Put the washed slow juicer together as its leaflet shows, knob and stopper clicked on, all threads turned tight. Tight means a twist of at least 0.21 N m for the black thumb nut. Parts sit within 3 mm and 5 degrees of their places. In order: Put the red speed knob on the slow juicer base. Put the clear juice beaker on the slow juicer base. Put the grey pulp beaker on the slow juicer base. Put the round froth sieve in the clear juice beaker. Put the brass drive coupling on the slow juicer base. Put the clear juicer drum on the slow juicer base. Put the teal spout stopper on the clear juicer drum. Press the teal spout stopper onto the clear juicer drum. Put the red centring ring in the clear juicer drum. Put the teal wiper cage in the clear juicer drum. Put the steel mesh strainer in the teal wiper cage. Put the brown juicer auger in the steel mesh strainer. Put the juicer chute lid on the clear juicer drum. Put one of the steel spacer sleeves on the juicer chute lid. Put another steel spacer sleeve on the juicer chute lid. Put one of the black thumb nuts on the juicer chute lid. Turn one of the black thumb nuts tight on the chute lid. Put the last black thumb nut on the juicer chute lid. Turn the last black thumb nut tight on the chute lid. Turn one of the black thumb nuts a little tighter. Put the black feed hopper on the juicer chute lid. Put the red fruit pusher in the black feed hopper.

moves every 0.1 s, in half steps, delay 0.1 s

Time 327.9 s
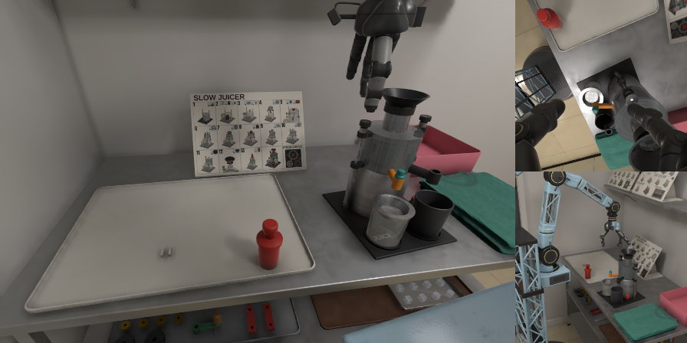C531 R560537389502600500524500597085t500438676i530625657m500546678r470625657e579410291

R413550439t500510500m500490500
R413554439t500510500m500495500
R413556441t500510500m500497500
R416558443501500504500t500511500
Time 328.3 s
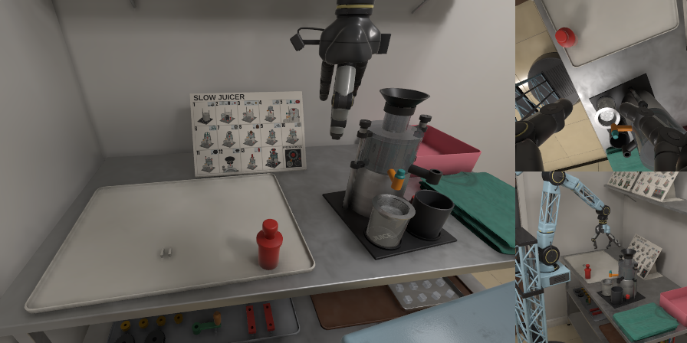C531 R542548376502600499524500597064t500449676i530625657m500536678r470625657e576410290

R418562444t500512500
R420568445t500501500m500497500
R423574449t500503499i500498502m500491498r500498502
R431580453t500502500i500500499m500499500r500499500
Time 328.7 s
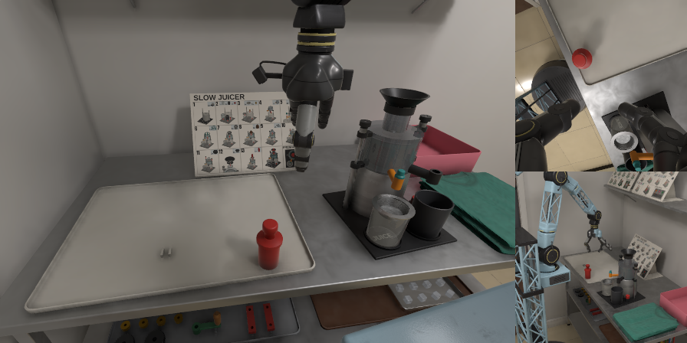C531 R525561365501600500524500597053t500458676i530625657m500534678r470625657e570411294

R439586459t500505500m500502500
R452590468t500505500i500501499r500501499
R467586478t500503499i500502498m500497499r500503497
R482572486t500502500m500501500r500503497
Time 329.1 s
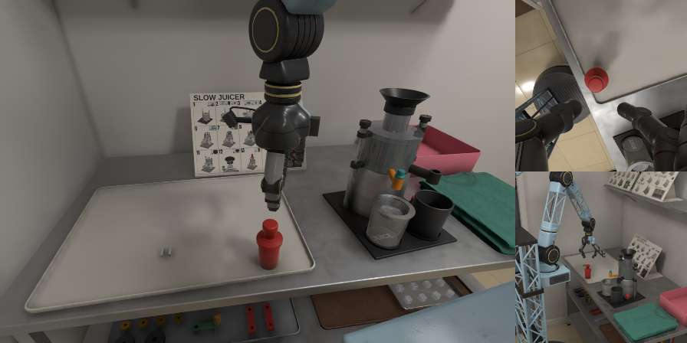C531 R513579357501600500524500597048t500462676i530621660m500533678r470621661e559415303

R492552494i500505496r500505496
R499532498m500503501
R502514499i500504496r500505496
R502504499i500501499r500504497
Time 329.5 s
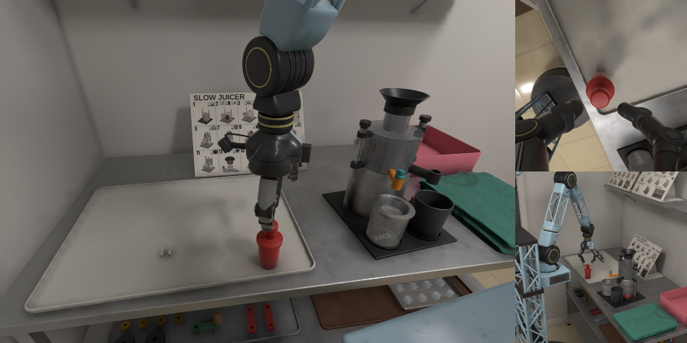C531 R512588356500600500524500597048t500463676i530624657m500534678r470622659e551420311

Rr500502498
hold
hold
R500508500r500502498
